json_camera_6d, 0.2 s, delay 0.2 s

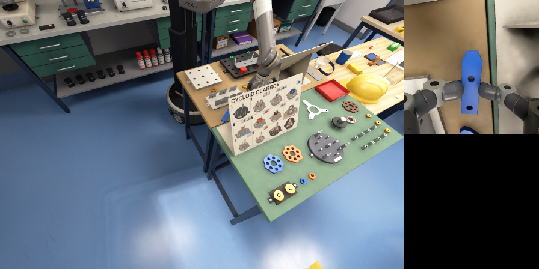R 296 -187 997, -3 56 82, 29 80 -53, 18, tips 0 -22 159, 30 108 170, 0 19 160, -30 103 173. Base. Camera 1588, 4 -54 -84
{"arm": {"position": [0.296, -0.187, 0.997], "rotation": [0.958, -0.222, 0.184, 0.287, 0.795, -0.534], "gripper": 0.018, "thumb": [0.000, -0.022, 0.159], "index": [0.030, 0.108, 0.170], "middle": [0.000, 0.019, 0.160], "ring": [-0.030, 0.103, 0.173]}, "base": [0.000, 0.000, 0.000]}

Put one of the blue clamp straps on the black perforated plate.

{"arm": {"position": [0.253, -0.256, 0.965], "rotation": [0.996, -0.048, 0.079, 0.084, 0.826, -0.557], "gripper": 0.003, "thumb": [0.000, -0.008, 0.150], "index": [0.030, 0.108, 0.169], "middle": [0.000, -0.003, 0.147], "ring": [-0.030, 0.094, 0.176]}, "base": [0.000, 0.000, 0.000]}
